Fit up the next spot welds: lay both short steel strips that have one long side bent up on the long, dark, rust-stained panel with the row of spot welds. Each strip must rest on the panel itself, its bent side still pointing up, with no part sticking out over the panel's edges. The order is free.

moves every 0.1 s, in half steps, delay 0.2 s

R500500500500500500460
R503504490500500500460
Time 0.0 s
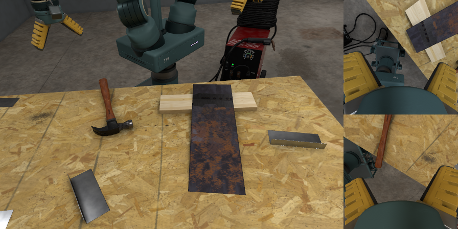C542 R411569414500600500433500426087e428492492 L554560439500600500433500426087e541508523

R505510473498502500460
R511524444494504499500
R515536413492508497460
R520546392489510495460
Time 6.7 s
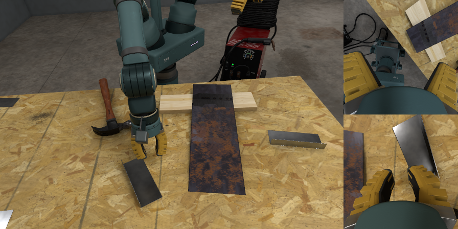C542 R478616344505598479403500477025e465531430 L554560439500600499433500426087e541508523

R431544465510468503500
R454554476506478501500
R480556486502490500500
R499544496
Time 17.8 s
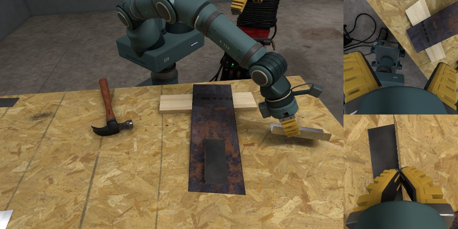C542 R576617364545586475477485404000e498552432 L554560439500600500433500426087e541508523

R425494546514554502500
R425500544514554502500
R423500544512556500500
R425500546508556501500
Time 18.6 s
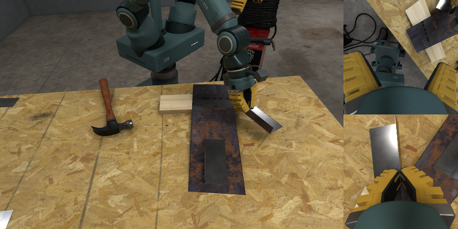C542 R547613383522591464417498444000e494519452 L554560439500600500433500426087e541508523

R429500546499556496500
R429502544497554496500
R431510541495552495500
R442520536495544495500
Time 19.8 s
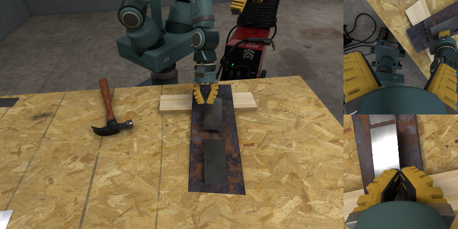C542 R520620400500589455401505510000e506513475 L554560439500600499433500426087e541508523

R500522500
R500528500498500498500
R500524500
R500518500
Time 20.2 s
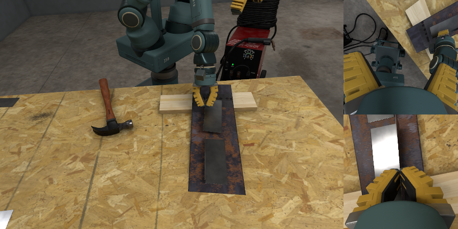C542 R520623400500589455401505509000e507514474 L554560439500600499433500426087e541508523

R500510500
hold
hold
R500504500500500502540
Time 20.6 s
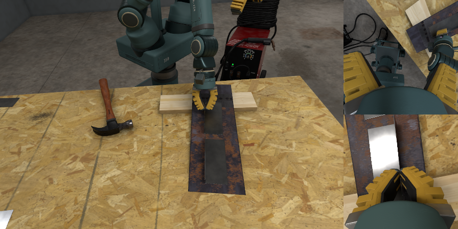C542 R520626400501589454401506509000e508516472 L554560439500600499433500426087e541508523

R502502500500500502540
R502502500500500500540
R500502500500500500540
R498500500500500500540
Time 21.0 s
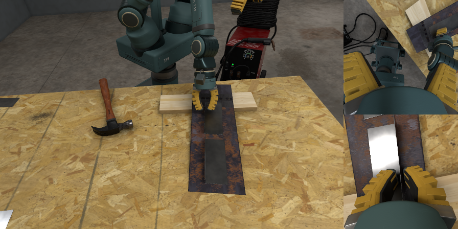C542 R520627399500589454401505509025e509516472 L554560439500600499433500426087e541508523

R500500502500500500534
hold
R500498500
R501482504
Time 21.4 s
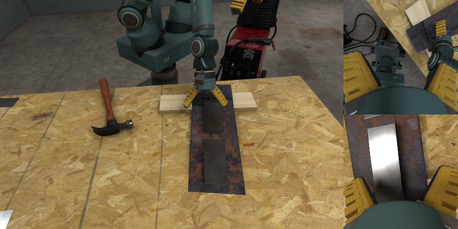C542 R520627400500589454401505510086e509516472 L554560439500600499433500426087e541508523

R499460510
R493426523
R484396532
R473396542
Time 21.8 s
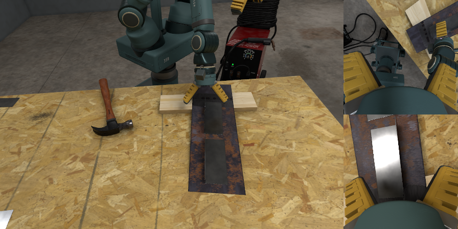C542 R520621401500589454401505509087e507514474 L554560439500600500433500426087e541508523

R465408543
R468438534
R477462521
R487484510
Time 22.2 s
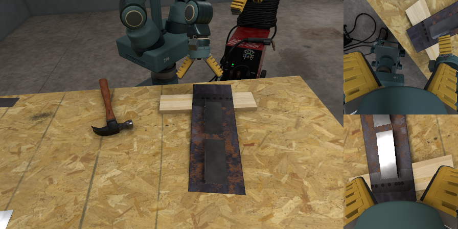C542 R515601409501589454401506509087e496501488 L554560439500600500433500426087e541508523

hold
hold
hold
hold
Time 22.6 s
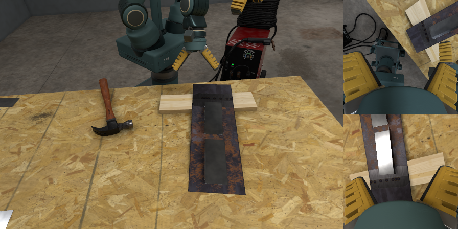C542 R513598411500589454401505509087e492498493 L554560439500600500433500426087e541508523

hold
hold
hold
hold
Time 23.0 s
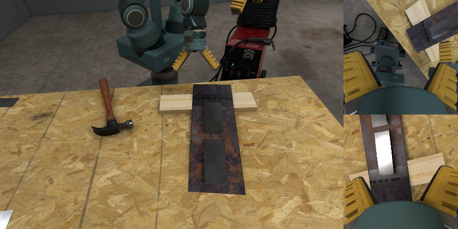C542 R513598411500589454401505509087e492498493 L554560439500600499433500426087e541508523

hold
hold
hold
hold
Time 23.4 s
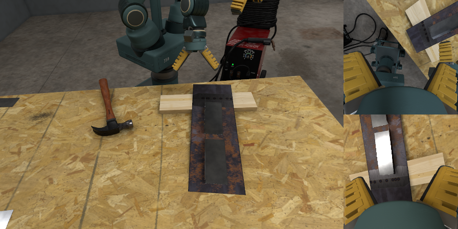C542 R513598411500589454401505509087e492498493 L554560439500600499433500426087e541508523

done
